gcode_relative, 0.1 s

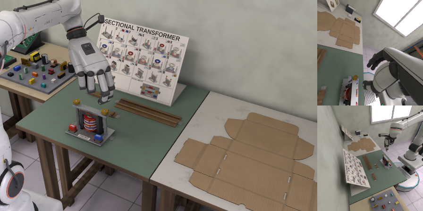R 456 -107 216, 1 0 -100, -55 -84 0, 55, tips 21 28 177, 34 105 178, 9 105 178, -14 57 93, -30 56 84. Base. Camera -436 -604 899, 77 24 -58, 33 -94 5

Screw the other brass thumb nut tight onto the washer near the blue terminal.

M2
